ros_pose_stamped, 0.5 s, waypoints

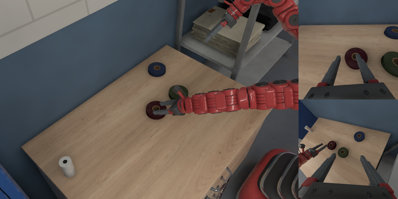R 706 28 281, 40 50 -77, 41 -85 -34, 80. L 700 377 80, 78 15 -61, 18 -98 0, 50. Camera 201 992 1009, 45 -50 -74, -74 -67 0
right_pose: {position: {x: 0.7061, y: 0.0282, z: 0.2809}, orientation: {x: -0.928, y: -0.158, z: -0.252, w: 0.226}}
right_gripper: {position: 0.0800}
left_pose: {position: {x: 0.6995, y: 0.3765, z: 0.0797}, orientation: {x: -0.893, y: -0.080, z: -0.442, w: 0.042}}
left_gripper: {position: 0.0500}

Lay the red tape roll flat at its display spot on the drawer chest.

right_pose: {position: {x: 0.7060, y: 0.0291, z: 0.2803}, orientation: {x: -0.928, y: -0.158, z: -0.253, w: 0.226}}
left_pose: {position: {x: 0.7291, y: 0.3814, z: 0.0440}, orientation: {x: -0.892, y: -0.083, z: -0.443, w: 0.039}}
